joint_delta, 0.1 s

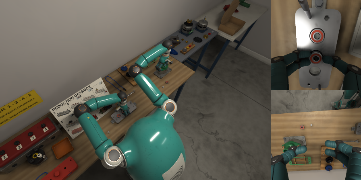R joints 140 21 86 101 63 102 -9, 360 -499 257, 0 0 -100, 0 100 0, 42, tips 0 -30 130, 12 29 131, -12 29 131. L joints 128 29 -92 107 -81 72 103, 366 -76 21, -1 0 -100, 100 1 -1, 27, tips 0 24 129, 12 -21 130, -12 -20 130. Torso joints 388. Base. Camera -140 294 1195, 42 -41 -81, -68 -73 2

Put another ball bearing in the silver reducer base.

Rt500500500i500500500m500500500 L499499498500499500500506t500503501i500497501m500497501 B500500500
